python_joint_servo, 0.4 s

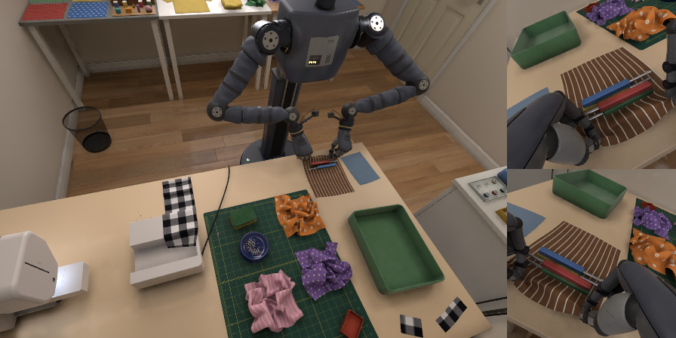R joints 18 43 -71 129 -3 -68 86, 346 -61 782, -1 31 -95, 100 2 0, 0, tips 15 37 125, 17 50 125, 7 45 63, -10 43 56, -22 42 51. L joints 53 44 -111 125 -5 -63 114, 351 70 763, -2 -31 -95, -100 7 0, 0, tips 16 -44 122, 17 -53 124, 6 -45 63, -10 -43 56, -22 -41 51. Torso joints 709. Base. Camera 954 -574 1677, -54 23 -81, 28 96 8
right.servo_j([0.311, 0.744, -1.239, 2.244, -0.061, -1.187, 1.500])
right.gripper.move(0.000)
right.move_thumb(0.015, 0.037, 0.125)
right.move_index(0.017, 0.050, 0.125)
right.move_middle(0.007, 0.045, 0.063)
right.move_ring(-0.010, 0.043, 0.056)
right.move_little(-0.022, 0.042, 0.051)
left.servo_j([0.920, 0.773, -1.937, 2.186, -0.084, -1.098, 1.997])
left.gripper.move(0.000)
left.move_thumb(0.016, -0.044, 0.122)
left.move_index(0.017, -0.053, 0.124)
left.move_middle(0.006, -0.045, 0.063)
left.move_ring(-0.010, -0.043, 0.056)
left.move_little(-0.022, -0.041, 0.051)
torso.move(0.709)
base.move(0.000, 0.000, 0.000)

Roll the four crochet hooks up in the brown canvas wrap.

right.servo_j([0.310, 0.745, -1.239, 2.245, -0.061, -1.188, 1.501])
right.move_thumb(0.017, 0.054, 0.119)
right.move_index(0.020, 0.035, 0.119)
right.move_little(-0.021, 0.042, 0.051)
left.servo_j([0.931, 0.780, -1.929, 2.211, -0.062, -1.115, 1.983])
left.move_thumb(0.018, -0.063, 0.113)
left.move_index(0.021, -0.033, 0.114)
left.move_ring(-0.010, -0.044, 0.056)
left.move_little(-0.022, -0.041, 0.050)
